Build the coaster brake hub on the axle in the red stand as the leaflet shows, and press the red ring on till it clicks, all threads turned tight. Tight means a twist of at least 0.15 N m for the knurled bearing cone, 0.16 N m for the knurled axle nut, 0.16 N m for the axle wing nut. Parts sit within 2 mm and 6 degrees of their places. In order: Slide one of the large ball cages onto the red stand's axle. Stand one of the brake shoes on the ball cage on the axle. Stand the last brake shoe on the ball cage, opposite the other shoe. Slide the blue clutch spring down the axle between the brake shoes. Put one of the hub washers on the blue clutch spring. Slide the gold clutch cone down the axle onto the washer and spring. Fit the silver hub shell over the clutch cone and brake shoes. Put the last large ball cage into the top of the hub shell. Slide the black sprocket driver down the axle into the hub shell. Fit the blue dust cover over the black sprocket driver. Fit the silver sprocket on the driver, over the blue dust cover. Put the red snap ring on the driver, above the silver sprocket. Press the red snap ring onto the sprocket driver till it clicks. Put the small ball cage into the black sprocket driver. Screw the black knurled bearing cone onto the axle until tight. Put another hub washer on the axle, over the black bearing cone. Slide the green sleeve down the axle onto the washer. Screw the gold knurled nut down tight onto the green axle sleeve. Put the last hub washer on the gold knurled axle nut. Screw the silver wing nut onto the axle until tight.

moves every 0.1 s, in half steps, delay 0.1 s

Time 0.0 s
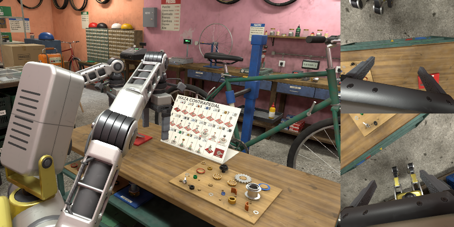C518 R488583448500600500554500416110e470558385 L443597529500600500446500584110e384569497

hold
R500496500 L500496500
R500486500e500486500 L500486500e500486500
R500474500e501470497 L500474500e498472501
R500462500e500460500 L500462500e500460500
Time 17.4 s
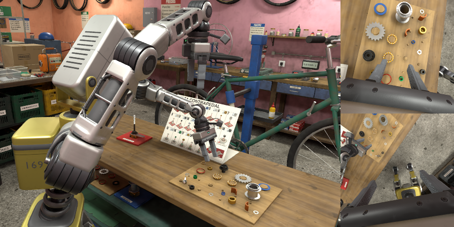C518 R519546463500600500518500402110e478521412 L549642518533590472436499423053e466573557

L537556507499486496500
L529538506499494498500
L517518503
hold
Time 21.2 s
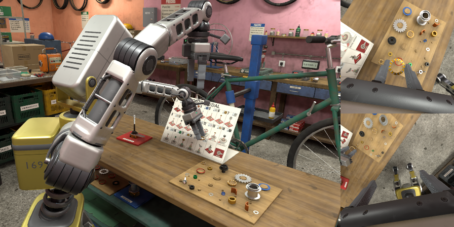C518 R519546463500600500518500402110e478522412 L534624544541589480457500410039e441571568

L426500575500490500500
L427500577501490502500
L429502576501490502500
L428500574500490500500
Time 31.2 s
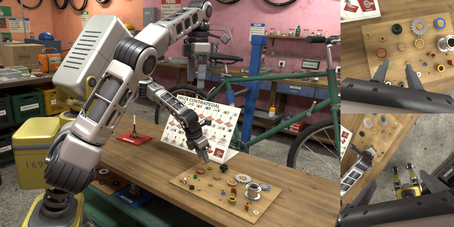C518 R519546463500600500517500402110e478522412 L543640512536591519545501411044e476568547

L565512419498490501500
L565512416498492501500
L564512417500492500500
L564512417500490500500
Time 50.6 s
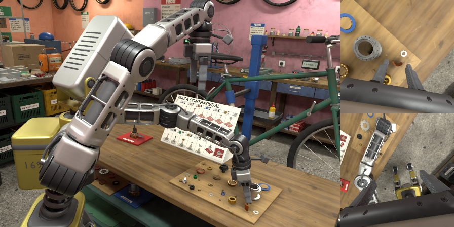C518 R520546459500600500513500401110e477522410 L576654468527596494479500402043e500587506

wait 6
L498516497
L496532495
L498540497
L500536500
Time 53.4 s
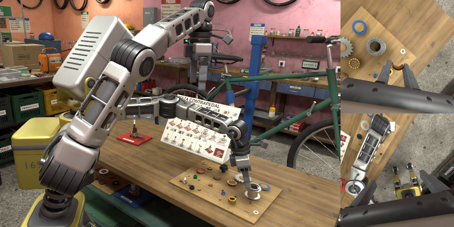C518 R520546459500600500513500401110e477522410 L574638470528596495481500402030e499577512

L452442571500486503500
L447460581500484503500
L443478586500482500500
L440492588500482500500
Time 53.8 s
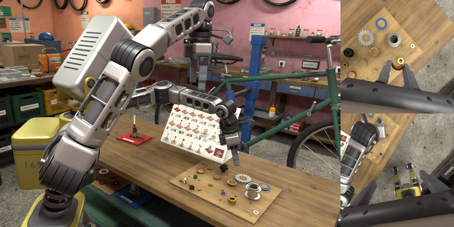C518 R520546459500600500513500401110e477522410 L564624485528596497491500400030e491568529

L438498590500482503500e440488576
L438500590500482503500
L440498588501482502500
L438500590501482502500
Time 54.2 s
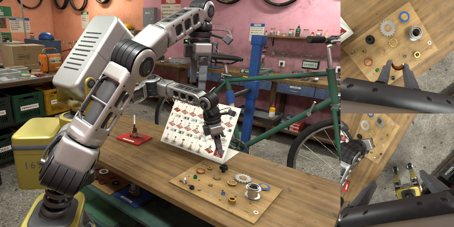C518 R520546459500600500513500401110e477522410 L549623506528596502506500400030e474566550

L438500590500482500500
L440500588500482500500
L440498588500482500500
L440498588501484502500
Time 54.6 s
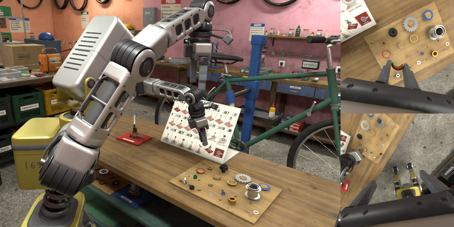C518 R520546459500600500513500401110e477522410 L537623523528596505518500402030e462568560

L439498587501484502500
L439498587500482500500e421520527
L440500588500482500500e422520521
L440498588501482502500
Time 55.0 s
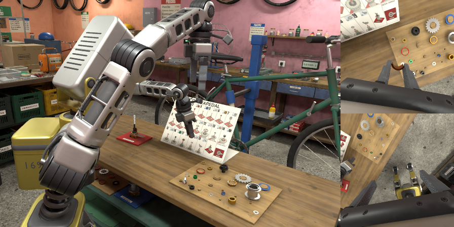C518 R520546459500600500513500401110e477522410 L524622543527596508531500405030e444573568

L440498588501482502500
L438498590500482500500
L438500590500482500500
L440498588500482500500
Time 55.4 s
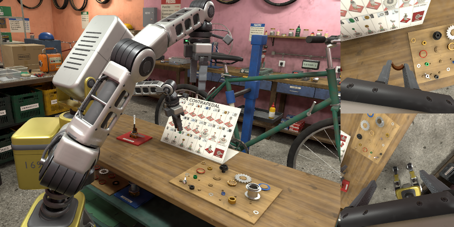C518 R520546459500600500513500401110e477522410 L511622562525596512543500410030e427579570

L439498587501482502500
L439498587501482502500
L438500590500482500500e460526491
L440498588500482500500e465526492
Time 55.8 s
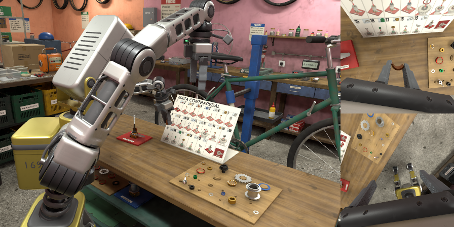C518 R520546459500600500513500401110e477522410 L497621581523596515555500417030e414585569

L440498588500482500500
L439498587501482502500
L439500587501482502500
L440498588501482502500
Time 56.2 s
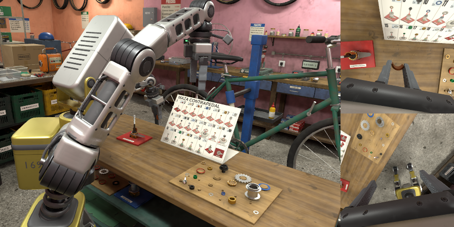C518 R520546459500600500513500401110e477522410 L482621603520596518567500426030e407590567

L440498586500482500500e496508498
L444498578502484499500
L457498562502488499500
L471500544501492502500
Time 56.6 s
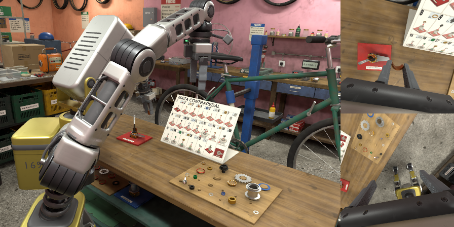C518 R520546459500600500513500401110e477522410 L470621621519596520576499435030e406590567

L486500521501496502500
hold
hold
hold
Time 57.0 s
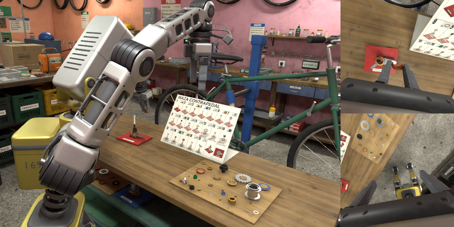C518 R520546459500600500513500401110e477522410 L467621625517596521578500437030e406590567

B500500505
B500500518
B500500533
L496500501 B500500538
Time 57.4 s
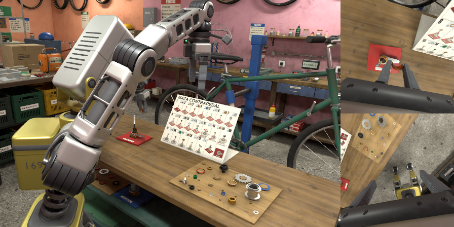C518 R519546464500600500518500402110e478522413 L458621627516596522581500441030e400590566

B500500529
R500500500
L506498498
hold
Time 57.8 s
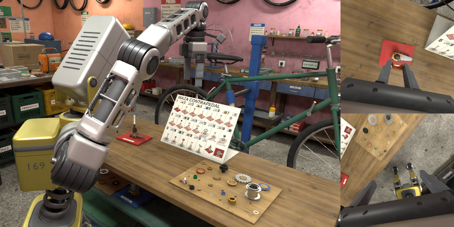C518 R517546469500600500523500403110e479522416 L447621629515596523584500445030e393590565

hold
hold
hold
hold
L500518500
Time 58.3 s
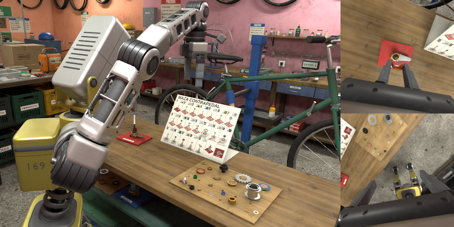C518 R517546469500600500523500403110e479522416 L448621629515596523584500445030e393590565

L499540498500498500500
L499562498
L502572499
L500578500
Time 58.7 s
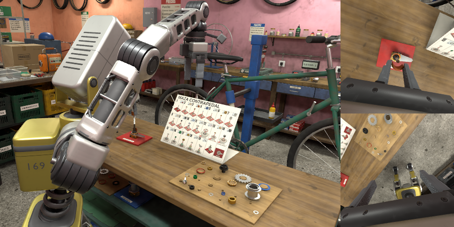C518 R517546469500600500523500403110e479522416 L448629628515596523584500446030e391591564

L499578498e492510495
L499570498e495512496
L500556500e499508498
L500538500500498500500
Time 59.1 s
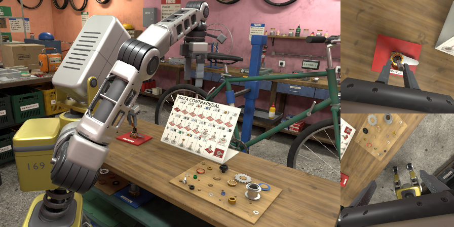C518 R517546469500600500523500403110e479522416 L448645628515596523584500446030e390593563

L500522500
L500510500
hold
hold
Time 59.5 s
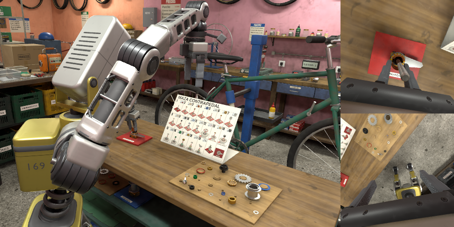C518 R518546469500600500523500403110e479522416 L448651628515596523585500447030e390593563

L500500500
L501502502
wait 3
L502502499
L501504497
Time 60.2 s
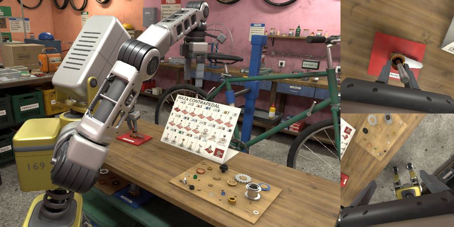C518 R518546469500600500523500403110e479522416 L448652628515596523585500447030e390593563

hold
hold
hold
L501500502
L501502502
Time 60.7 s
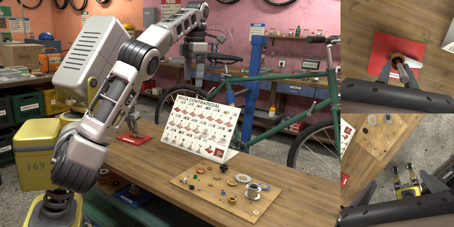C518 R518546469500600500523500403110e479522416 L448652628515596523585500447030e390593563

hold
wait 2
L500502500
L500506500
L500508500
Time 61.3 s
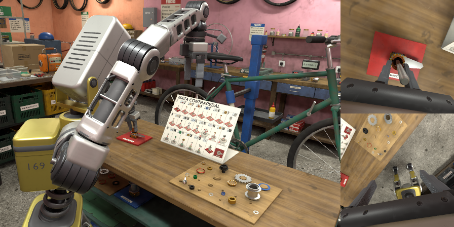C518 R518546469500600500523500403110e479522416 L448653628515596523585500447030e391593564

L500506500
hold
hold
L500500500500500500510
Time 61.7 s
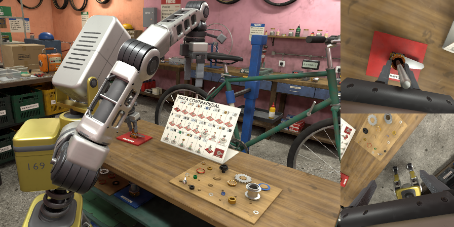C518 R518546469500600500523500403110e479522416 L448654628515596523585500447030e391592564

hold
hold
hold
L500478500
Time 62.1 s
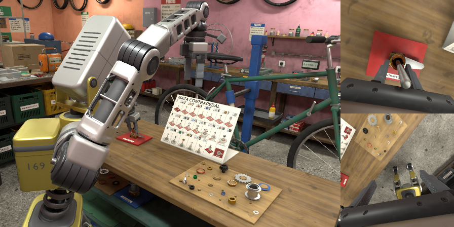C518 R518546469500600500523500403110e479522416 L448654628515596523585500447040e391592564

L500452500
L500424500
L502408499e503500501
L508402490
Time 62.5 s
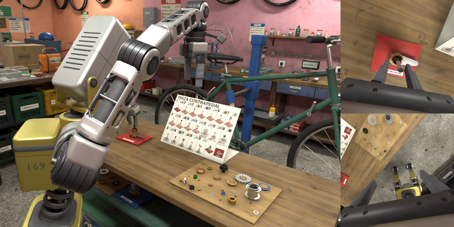C518 R517546469500600500523500403110e479522416 L448639628515596523584500446040e390592564

L518408476498502501488
L538440452497502502500
L556474431497502502500
L564500419495504503500
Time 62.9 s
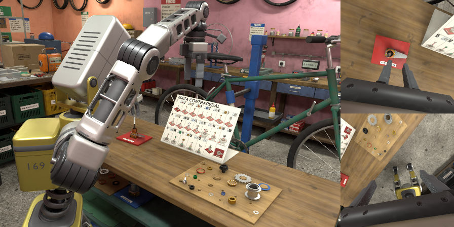C518 R517546469500600500523500403110e479522416 L454625621514596522584500446028e392590564

L567514415495504503500e516496506
L565518416495502503500e523494509
L566516417495502503500e528488511
L566518417495504503500
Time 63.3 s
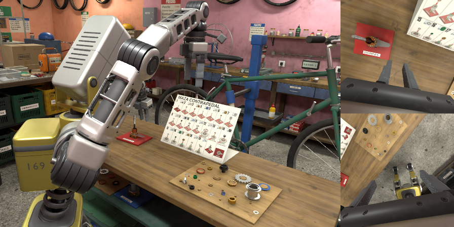C518 R517546469500600500523500403110e479522416 L468628602512597519583501444028e395589566

L568518416496504500500
L565518416494504502500
L565516416495504503500
L566516417495504503500
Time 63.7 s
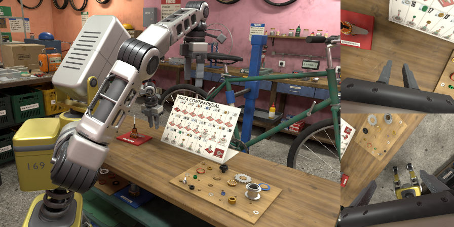C518 R517546469500600500523500403110e479522416 L483632584511598515581500442028e404584569

L566516417
L565516416496502500500
L565516416495504503500
L566516417495504503500e588474493
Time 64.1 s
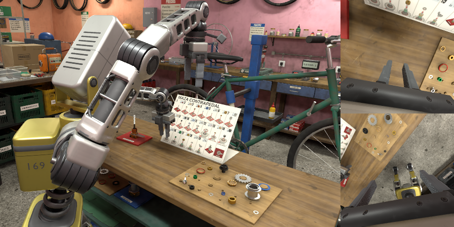C518 R517546469500600500523500403110e479522416 L497635566509599512580500440028e419579570

L566516417495504503500e587470487
L566516417
L566516417497504502500
L566516417495504503500
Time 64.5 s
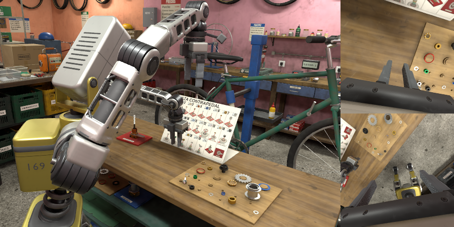C518 R517546469500600500523500403110e479522416 L513639545506599509578501437028e444573566

L565516416494502502500
L565518416494502502500
L566516417497504502500
L566516417497504502500
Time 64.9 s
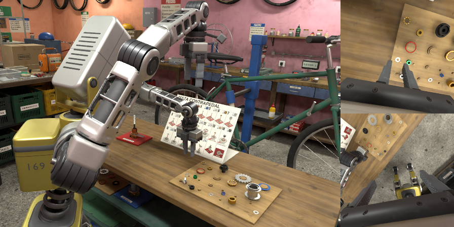C518 R517546469500600500523500403110e479522416 L528643527504600505577500436028e463573557

L565516416497504502500e578504436
L564516419497504502500
L566516417497504502500
L564522419495502503500
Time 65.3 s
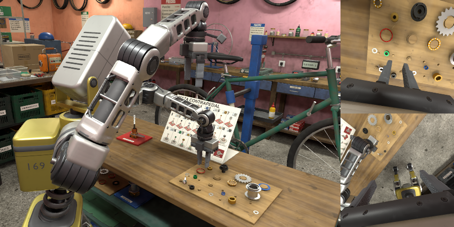C518 R517546469500600500523500403110e479522416 L542647509502600503575501434028e479576541

L563526420497502502500
L556534428498502501500
L549538440497502499500
L537538457
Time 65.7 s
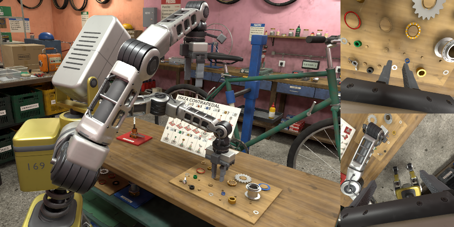C518 R518546469500600500523500403110e479522416 L554654493500600500574500433028e490583522

L523532473
L511518488
hold
L501500502
